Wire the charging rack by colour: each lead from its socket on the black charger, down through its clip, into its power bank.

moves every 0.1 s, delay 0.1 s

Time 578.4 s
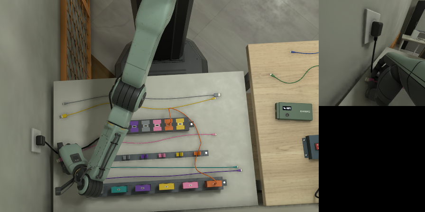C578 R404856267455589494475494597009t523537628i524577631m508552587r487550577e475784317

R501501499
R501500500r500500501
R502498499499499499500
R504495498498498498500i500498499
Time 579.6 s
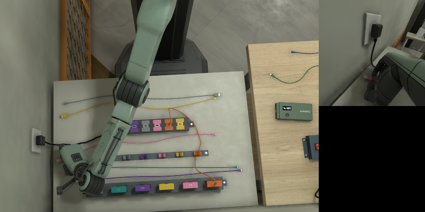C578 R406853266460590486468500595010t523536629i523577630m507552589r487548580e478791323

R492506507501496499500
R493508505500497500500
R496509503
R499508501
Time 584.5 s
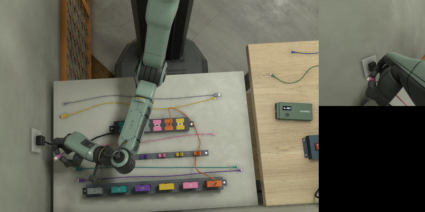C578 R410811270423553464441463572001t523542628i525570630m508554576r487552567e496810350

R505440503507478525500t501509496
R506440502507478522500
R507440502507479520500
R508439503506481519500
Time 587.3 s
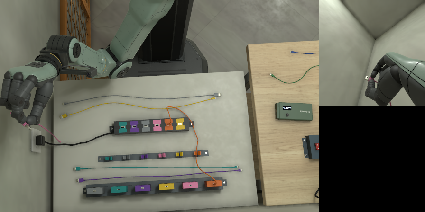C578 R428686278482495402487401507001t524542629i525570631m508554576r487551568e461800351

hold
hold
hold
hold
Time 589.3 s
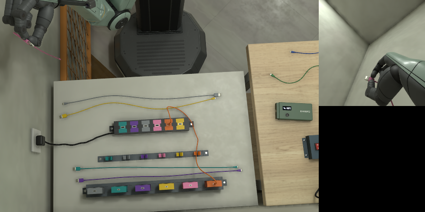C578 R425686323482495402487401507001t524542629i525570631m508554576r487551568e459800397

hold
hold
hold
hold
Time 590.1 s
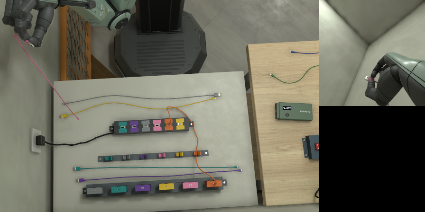C578 R425686324482495402487401507001t524542629i525570631m508554576r487551568e459800397

hold
R505498507501497504500
R509497517501494507500
R512499526500492509500t500505498
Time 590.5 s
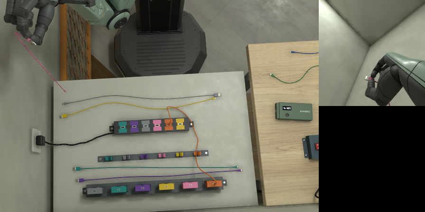C578 R428685328488495401494400506001t524542629i525570631m508554576r487551568e457799399

R514501531500491511500i501495497
R516503533500490511500t501506497i501494497
R517509534500490511500t501507496i501493496
R516514536500491511500t501508496
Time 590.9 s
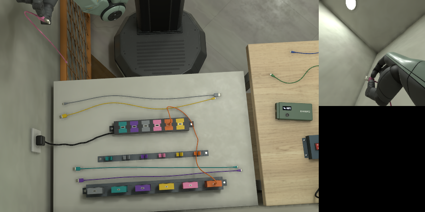C578 R435687341500494400508400506001t524542629i524570631m508554576r487551568e454801409

R516518537500491511500t500509496i501492496
R517524538500491511500
R517530537501492512500m500500499
R516537533503492514500
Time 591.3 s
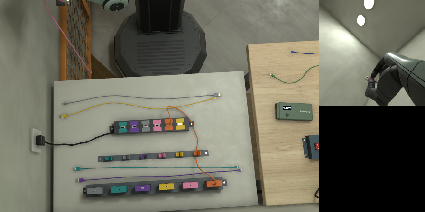C578 R444700360514496401526404507001t523542629i524570631m508554576r487551568e459806421

R515543529504493515500
R512548520507496515500
R509552510510499514500
R507554502512501513500
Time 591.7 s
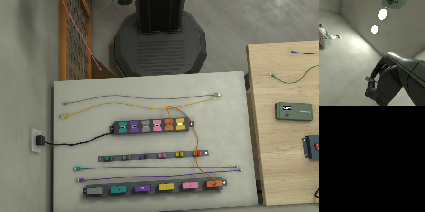C578 R449722367516510402546411499001t523542629i524570631m508554575r487551568e469811428

R505554498513502512500
R505554496513503512500
R506554495513503512500
R509554491510502513500
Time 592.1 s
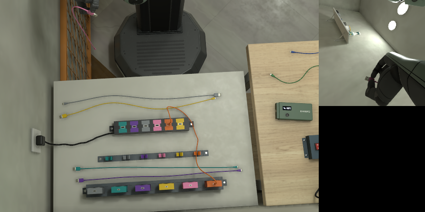C578 R451747365508529405561423482001t523542629i524570631m508554575r487551568e480814430

R512555486507500513500
R517557481504497513500
R520558477501496513500
R522557474501495513500
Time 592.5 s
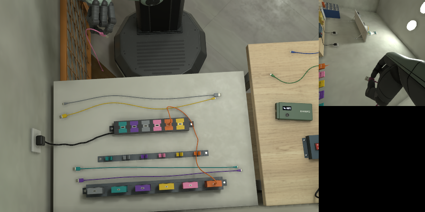C578 R459773356505533406576437482001t523542629i524570631m508554575r487551568e497817430

R523555473502495513500
R524552470502495513500
R526549465501494513500
R528544462500494513500
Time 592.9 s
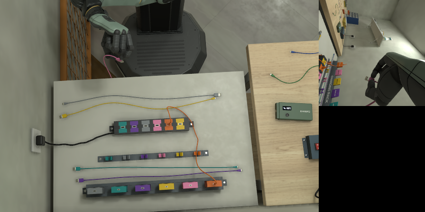C578 R468794344507536407587452488001t523542629i524570631m508554575r487551568e507817434

R530540460500494513500
R530537458500494514500
R530536458499495514500
R531536457499495515500
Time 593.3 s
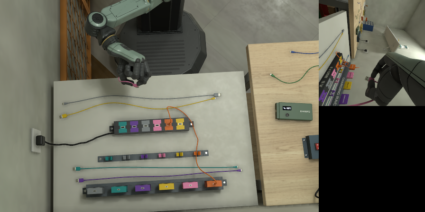C578 R482811325507536407596471496001t523542629i524570631m508554575r487551568e507817435

R531536455499494515500
R529535456498494514500
R527535460498495513500
R520532468499497510500
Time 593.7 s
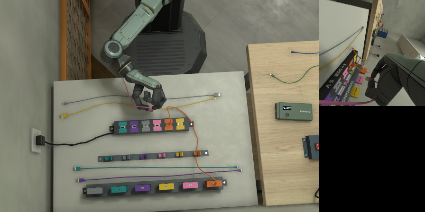C578 R497830305508536407600495506001t523542629i524570631m508554575r487551568e502817430

R512528477499499506500
R505522486
R501514492
R499507496500500500500
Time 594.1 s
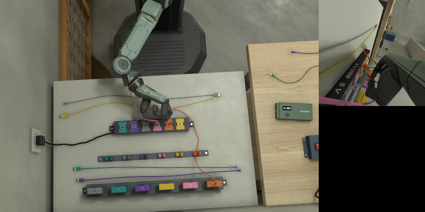C578 R499838300507536407600498507001t523542629i524570631m508554575r487551568e501817427

R499502498t500507497i501493497r500501499
Rt500504498i501496498
Rm500500501
Ri501495498r500499501
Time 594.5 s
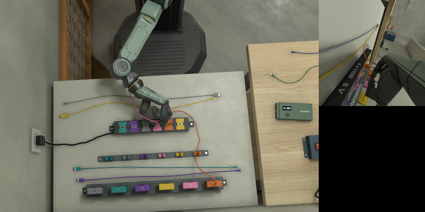C578 R499839300507536407600498507001t523542629i524570631m508554575r487552567e501817426

hold
hold
hold
hold
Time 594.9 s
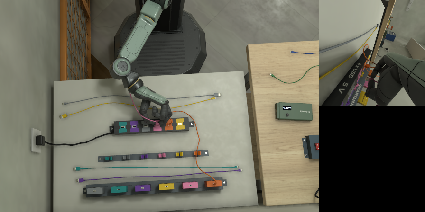C578 R499839299507536407600498507001t523542629i524570631m508554576r487551568e501817426

hold
hold
hold
hold
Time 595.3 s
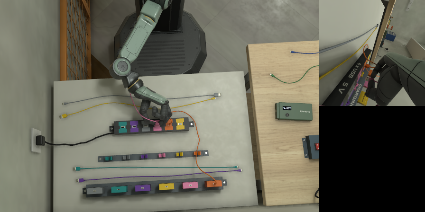C578 R499839299507536407600498507001t523542629i524570631m508554576r487551568e501817426

hold
hold
hold
hold
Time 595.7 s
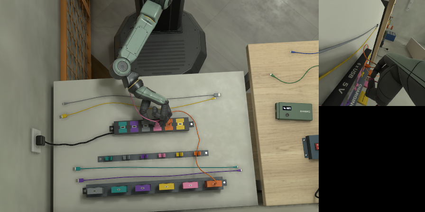C578 R499839299507536407600498507001t523542629i524570631m508554576r487551568e501817426

hold
R500503500502500500500
R500505500504500499500
R500508501506501499500
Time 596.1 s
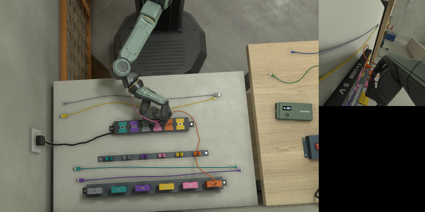C578 R499841300507539408600497507001t523542629i524570631m508554576r487551568e500817426

R500509501507501500500
R500507500505500500500
R500505500
hold
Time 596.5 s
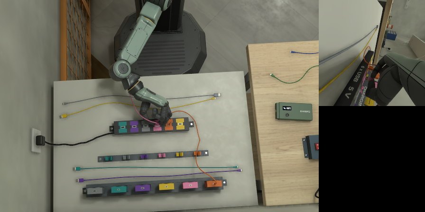C578 R499844300507545411600496506001t523542629i524570631m508554576r487551568e500816425

hold
hold
hold
hold
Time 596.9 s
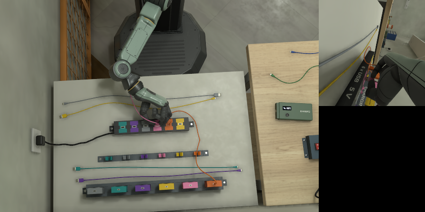C578 R499844300507545411600496506001t523542629i524570631m508554576r487551568e500816425

R500501500500500499500
R500502500499500499500
R500502500
R500503500
